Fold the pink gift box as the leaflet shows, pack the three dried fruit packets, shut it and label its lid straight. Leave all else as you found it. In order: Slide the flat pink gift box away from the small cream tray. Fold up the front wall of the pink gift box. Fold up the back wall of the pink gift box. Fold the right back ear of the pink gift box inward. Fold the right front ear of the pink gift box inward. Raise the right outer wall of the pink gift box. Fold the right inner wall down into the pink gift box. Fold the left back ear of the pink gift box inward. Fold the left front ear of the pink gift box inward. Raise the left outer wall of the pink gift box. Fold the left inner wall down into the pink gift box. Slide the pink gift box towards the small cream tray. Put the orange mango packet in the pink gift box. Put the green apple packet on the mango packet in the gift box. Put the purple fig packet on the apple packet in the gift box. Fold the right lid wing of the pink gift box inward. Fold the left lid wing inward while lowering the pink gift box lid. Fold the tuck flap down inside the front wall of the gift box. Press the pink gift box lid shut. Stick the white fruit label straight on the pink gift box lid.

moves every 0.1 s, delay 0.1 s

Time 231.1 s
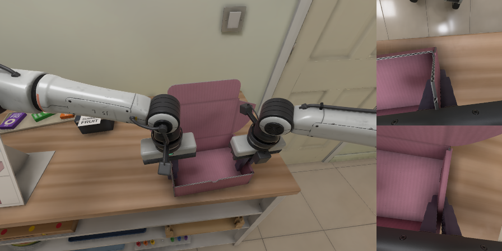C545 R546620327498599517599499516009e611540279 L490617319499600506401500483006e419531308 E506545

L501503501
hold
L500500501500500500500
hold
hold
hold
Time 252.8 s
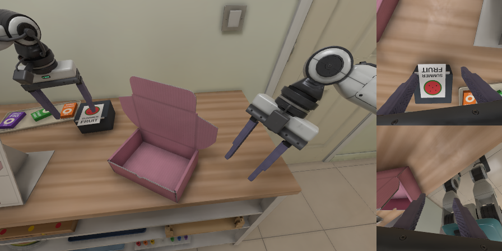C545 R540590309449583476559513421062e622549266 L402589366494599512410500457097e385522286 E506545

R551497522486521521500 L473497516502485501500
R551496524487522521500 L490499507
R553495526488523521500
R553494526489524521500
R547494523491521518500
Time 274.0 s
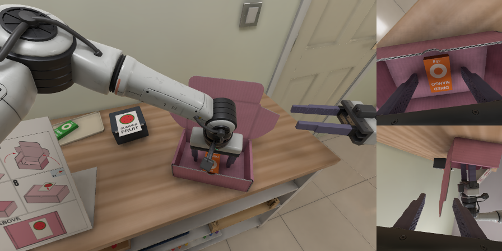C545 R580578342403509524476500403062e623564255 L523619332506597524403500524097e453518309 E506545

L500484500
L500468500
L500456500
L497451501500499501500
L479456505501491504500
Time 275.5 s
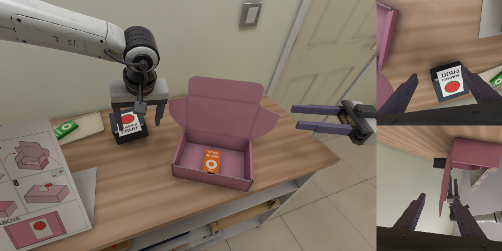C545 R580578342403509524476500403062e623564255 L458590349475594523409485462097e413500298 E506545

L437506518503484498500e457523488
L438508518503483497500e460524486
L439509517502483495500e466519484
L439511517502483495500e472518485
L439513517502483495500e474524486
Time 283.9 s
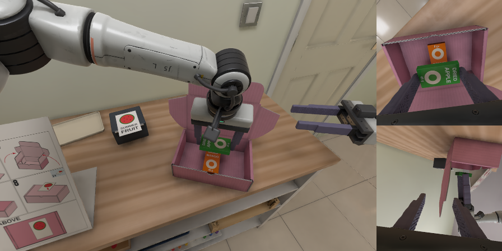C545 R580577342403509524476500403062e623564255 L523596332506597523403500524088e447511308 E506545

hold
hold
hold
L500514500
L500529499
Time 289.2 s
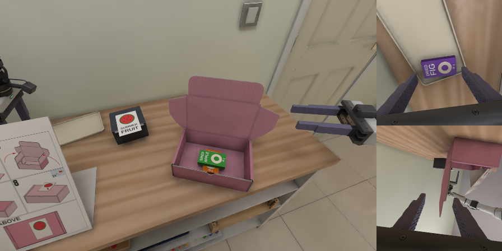C545 R580577342403509524476500403062e623564255 L356608354477597494525500403099e384527286 E506545

L502500500
hold
hold
hold
Le502495502
hold
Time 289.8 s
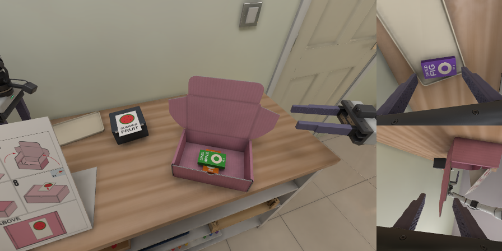C545 R580577342403509524476500403062e623564255 L356608354477597494525500403099e384527286 E506545

Le503493503
Le505489503
hold
Le504493503
hold
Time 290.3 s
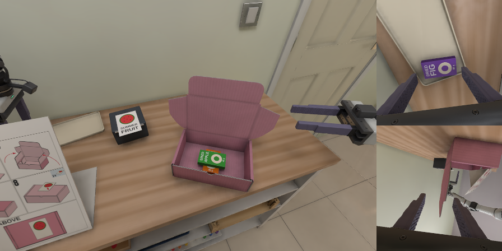C545 R580578342403509524476500403062e623564255 L356608354477597494525500403099e386522287 E506545

hold
hold
L496513499e498511500
L493525498e497520500
L494527498e497522500
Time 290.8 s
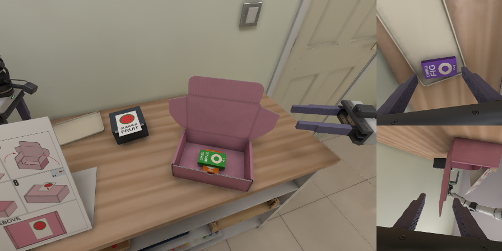C545 R580578342403509524476500403062e623564255 L356610354477597494525500403099e386524288 E506545

L497521499
L499512499
hold
hold
L500500500
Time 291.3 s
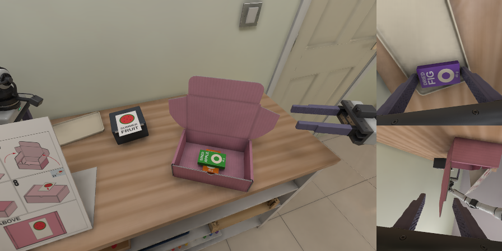C545 R580577342403509524476500403062e623564255 L354619354477597494525500403099e385530288 E506545

L500500500500500500497
L500500500500500500496
hold
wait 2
L500500500500500500497
hold
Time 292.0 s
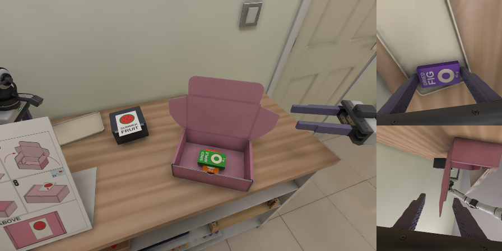C545 R580578342403509524476500403062e623564255 L354619354477597494525500403092e385530288 E506545

L500500500500500500497
hold
L500500500500500500497
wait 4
L500485500e496497496
L502470500500502500500e492491490
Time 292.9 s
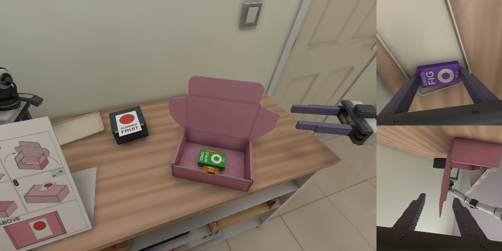C545 R580578342403509524476500403062e623564255 L354618353477597494525500403088e385530287 E506545

L514460500500510499500
L529459500499519498500
L544465499499524497500
L556474498500526495500
L562482498500525493500
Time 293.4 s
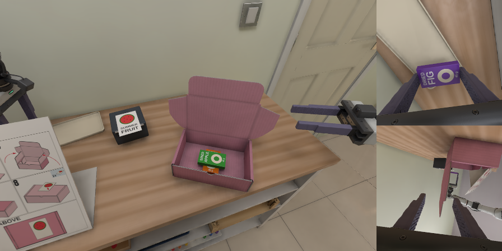C545 R580578342403509524476500403062e623564255 L369599353479598500496499400088e378522278 E506545

L565488498499523492500
L566492497498521492500e504492503
L567494495498520493500
L567495494498520493500
L566497494498519493500
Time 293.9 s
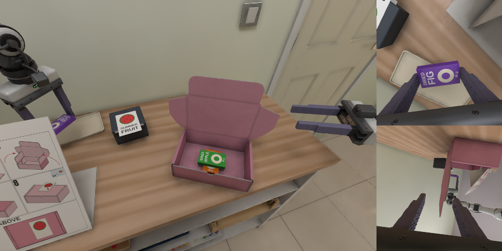C545 R580577342403509524476500403062e623564255 L404593351493600505455501411088e380518280 E506545

L565498493497520494500
L565497491497521495500e518493519
L565497491498522496500e521491520
L564497490499522497500e524492521
L564498489499522498500
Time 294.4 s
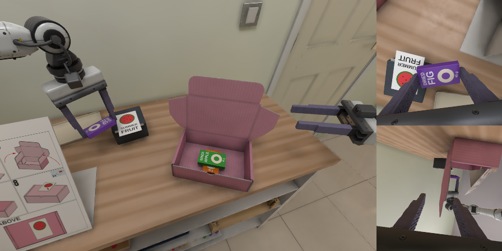C545 R580577342403509524476500403062e623564255 L440591346502600501424503435088e391515290 E506545

L563498489500523499500
L563499489502523499500
L563501489503522499500e536494521
L562502490504521500500
L562502490506521501500
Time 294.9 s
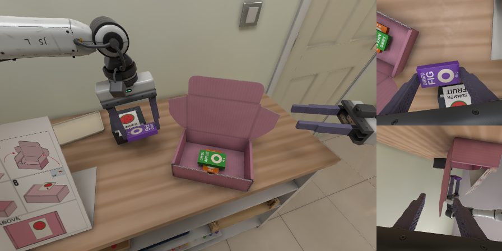C545 R580577342403509524476500403062e623564255 L474591339503600502404504472088e410512302 E506545

L562504490507520501500
L563505491508519500500
L563506492509519501500e550497510
L561507492509518501500e551496506
L553506493509515501500
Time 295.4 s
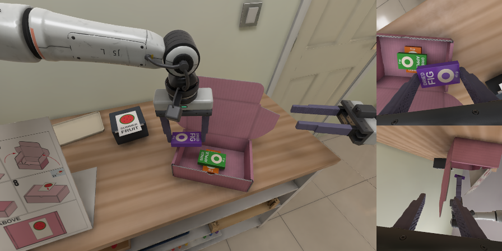C545 R580578342403509524476500403062e623564255 L505594334504599514400503506088e431511307 E506545

L541506495508511501500
L523503498505506500500
hold
hold
L499500500
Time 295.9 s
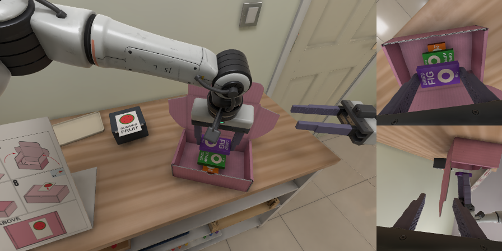C545 R580578342403509524476500403062e623564255 L523596332505597524403499524088e447511308 E506545

L500502500
L500512500
L499524500
L499530500
L500530500
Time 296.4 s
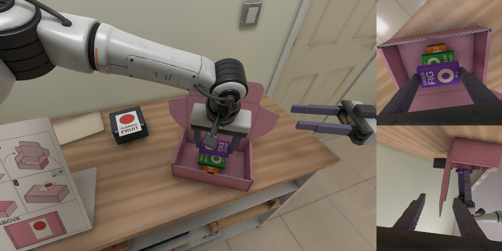C545 R580578342403509524476500403062e623564255 L523603332506597524403500523088e448516309 E506545

L500524500
L500516500
L500508500
hold
hold
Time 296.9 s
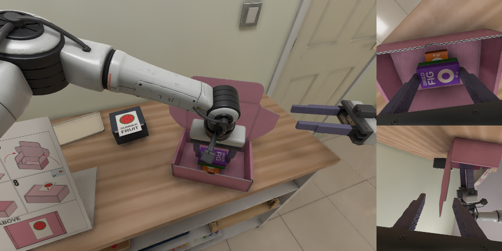C545 R580577342403509524476500403062e623564255 L523612332506597524403500523088e449520310 E506545

hold
L500500500
hold
hold
hold
L500500500500500500510
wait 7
R501500506 L500494500
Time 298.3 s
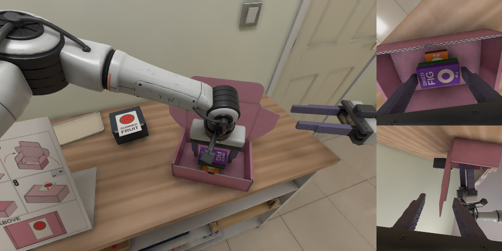C545 R580577342403509524476500403062e623564255 L523612332506597524403500523098e449520310 E506545

R502500519 L500480500
R496501528499499500500 L499465500499498499500
R483501527 L497454498496493498500
R472500521 L494449496492486496500
R469500513 L491450493488477493500
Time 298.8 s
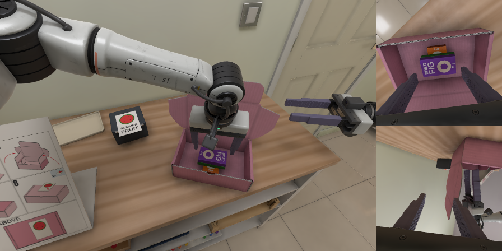C545 R576578353403509523477499403062e614562268 L522595331506598521401503516098e444511308 E506545

R475500507 L488453492485471491500
R486500502 L487455492483469492500
L487455493483468493500e480486493
R501500500 L488456494484468493500
L488457497485468494500
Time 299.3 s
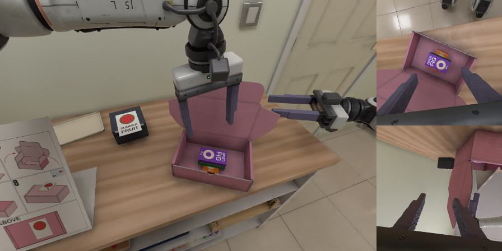C545 R567578356403509523477499403062e613565268 L515570327516599498410514459098e432504305 E506545

L489460501485468494500
L492464507486467494500
L495470513487466494500
L499478521489468494500e494494496
L504486531490472494500
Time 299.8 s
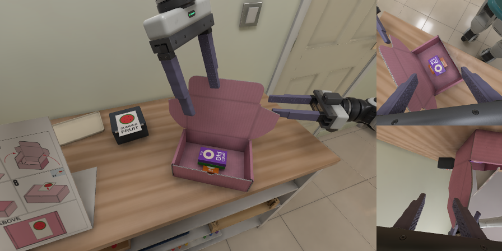C545 R567578356403509523477499403062e613565268 L511550331533594487453504412098e425500302 E506545

L511492539492479493500
L517500544495490492500
L521508540498497492500
L523522523500500495500
L523533507
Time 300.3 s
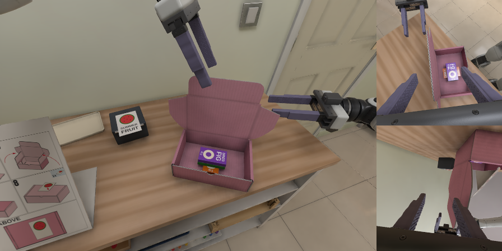C545 R567578356403509523476499403062e613565268 L519550351548587486477497403098e437508307 E506545

L522538498
L520537495
L518534495
L514526496
L507513498
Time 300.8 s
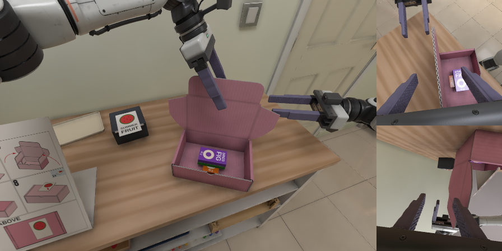C545 R567578356403509523477499403062e613565268 L530569349548587487476498403098e441516309 E506545

hold
hold
hold
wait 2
L499499500
hold
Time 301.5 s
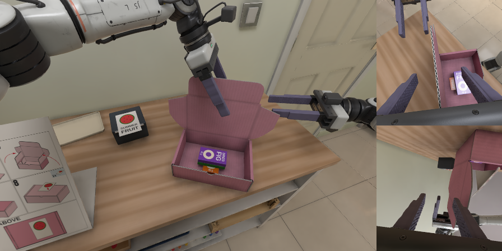C545 R567578356403509523477499403062e613565268 L531570349548587487476499403098e441516309 E506545

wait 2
L500500500500500500460
L500500500500500500460
L500500500500500500460
L500500500500500500460
L500500500500500500460
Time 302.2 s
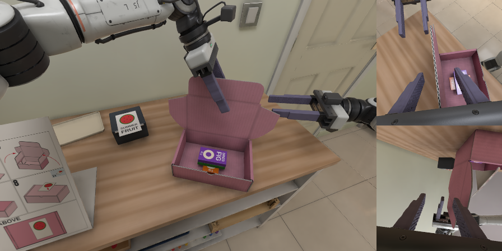C545 R567578356403509523477499403062e613565268 L531570349548587487476499403058e441516309 E506545

L500500500500500500460
L500500500500500500460
L500500500500500500460
L500500500500500500460
hold
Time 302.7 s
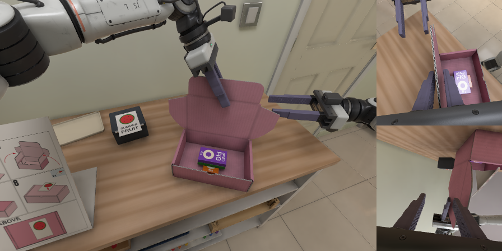C545 R567578356403509523477499403062e613565268 L531570349548587487476499403018e441516309 E506545

hold
hold
hold
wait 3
R497500485501501500500
R493500469
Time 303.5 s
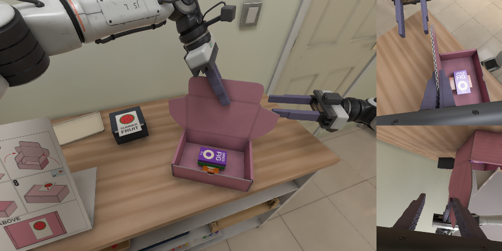C545 R566578354403509524476499403062e616566264 L531570349548587487476498403003e441516309 E506545

R488499466
R482499472
R475499480
R472500488
R469500496
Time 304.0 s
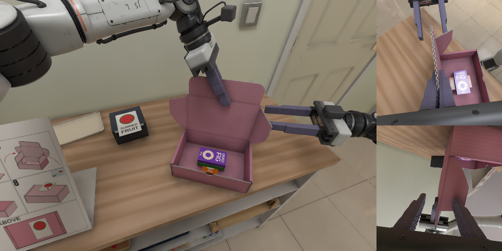C545 R556577341404509525475500403061e623570249 L531570349548587485475498403003e441516310 E506545

R467500503
R467497509
R470493511
R481494508501500500500
hold
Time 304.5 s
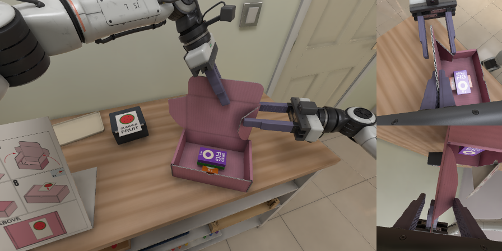C545 R542576345403509524476500403062e619573254 L530570349548587487476498403003e441516309 E506545

hold
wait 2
R501500501500501500460
R501500501500500500460
R500500500500500500460
hold
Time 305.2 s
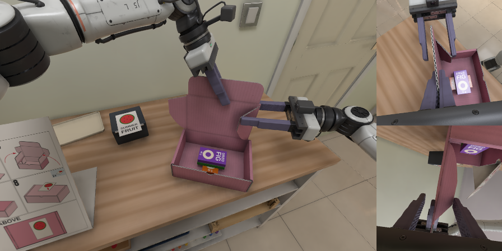C545 R541575345403508524476500403052e618573255 L531570349548587487476498403003e441516309 E506545

R500500501500501500460
R501500501
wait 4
L499500502500498500521
hold
hold
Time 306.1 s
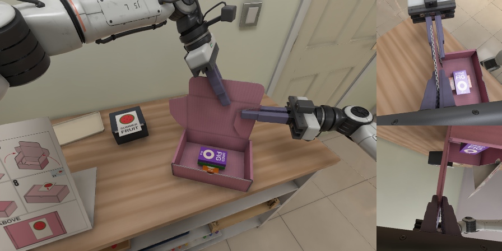C545 R541575345403508524476500403008e618573255 L531570349548587486476498403003e441516309 E506545

R500500499500500500500
hold
L500500500500500500500
hold
hold
L496492501
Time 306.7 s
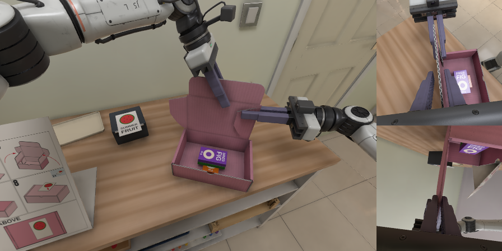C545 R541575345403508524476500403008e618573254 L531570349548587487476498403024e441516309 E506545

L489478502e493488496
L482464503501500499500e489481495
L478457503501501500500e490479493
L475463505504508500500
L472478508508518501500
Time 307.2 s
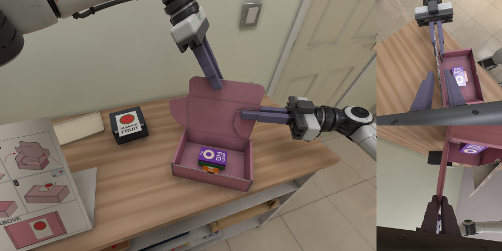C545 R541576345403508524476500403008e618573255 L521553351548587488472502404024e437508307 E506545

L472494510512527501500
L474505511514532501500
L474512511515534501500
L474512511515535502500
L473513512516534502500
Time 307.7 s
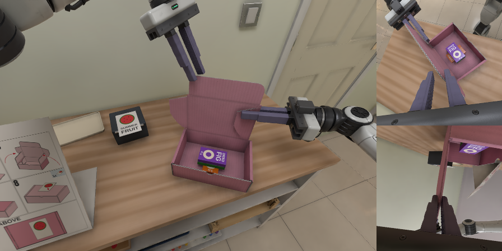C545 R541576345403508524476500403008e618573254 L506555357539591485424522438024e438510308 E506545

L475512512516534501500
L474512513515534501500
L475512513515535502500
L477516511515533501500
L479522509513529499500
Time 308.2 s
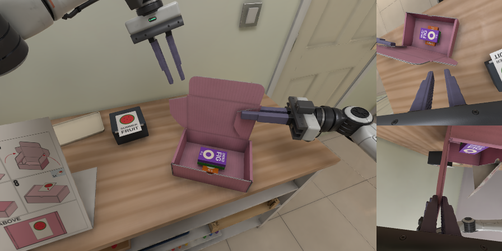C545 R541576345403508524476500403008e618573254 L494561364530595489405530497024e436513308 E506545

L486532505509520497500
L496541499504509496500e477519500
L499536490500503496500e476514497
L495520480e470509493
L496508472e469504491
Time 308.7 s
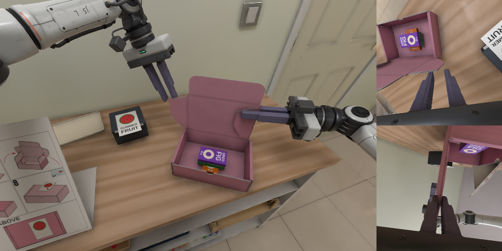C545 R541575345403508524476500403008e618573254 L489578362533594491409534523024e424520308 E506545

R500500501 L503507467e475500491
L511510468
L517511474
L519510482
R500500501 L517507490
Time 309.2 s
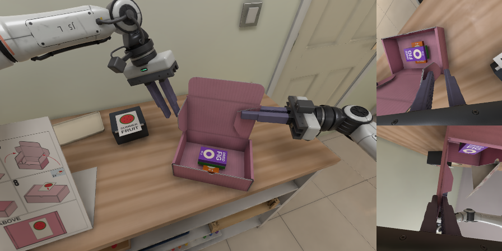C545 R541575345403509523477500403008e618573255 L493582348533594492409534523023e413521305 E506545

R499501496505502499500e506498493 L511506493501500500500
R497502488513501497500e509500484 L504507489503500499500
R495504482519501495500e508506478 L498509485505500498500
R495505480521501495500e506508476 L497510485505500498500
R495507480522501495500e505508477 L497511486505500499500
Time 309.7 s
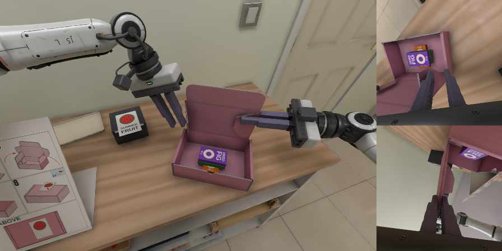C545 R540576339404508526477522405008e620573250 L495586342535594497409534525023e410522304 E506545

R495509481522500495500 L498512487505500499500
R495511482522500495500 L498513488505501499500
R495513483522500495500 L498514489505501499500
R495515484522500495500 L498515490505500498500
R495516485522500495500e497510481 L498516491504500498500
